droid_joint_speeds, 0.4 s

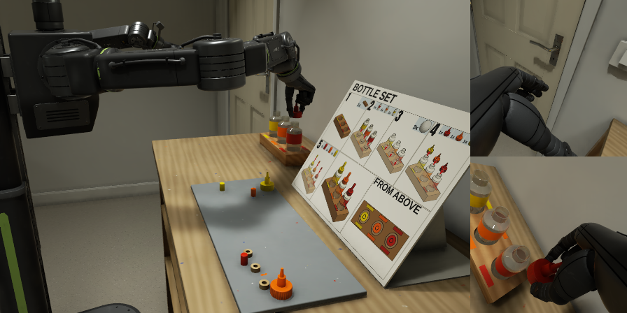R joints 96 44 -93 85 76 -59 31, 640 -192 159, -1 -1 -100, 97 26 -1, 16, tips 13 20 105, 13 59 105, 6 37 53, -9 36 47, -18 35 43. L joints 107 90 -97 126 -124 50 -68, 523 331 253, 55 -57 -61, -72 -70 0, 81, tips 13 10 103, 18 -89 104, 3 -90 105, -11 -90 102, -24 -88 86. Torso joints 695. Base. Camera 3 -1088 406, 42 85 -33, 89 -45 0

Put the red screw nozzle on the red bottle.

[-0.10, -0.15, 0.00, -0.13, -0.08, 0.07, 0.04, 0.99, 0.000, 0.000, 0.000, 0.000, 0.000, 0.000, 0.000, 0.000, 0.000, 0.000, 0.000, 0.000, 0.000, 0.000, 0.000, 0.00, 0.00, 0.00, 0.00, 0.00, 0.00, 0.00, 0.00, 0.000, 0.000, 0.000, 0.000, 0.000, 0.000, 0.000, 0.000, 0.000, 0.000, 0.000, 0.000, 0.000, 0.000, 0.000, 0.000, 0.000, 0.000, 0.000]
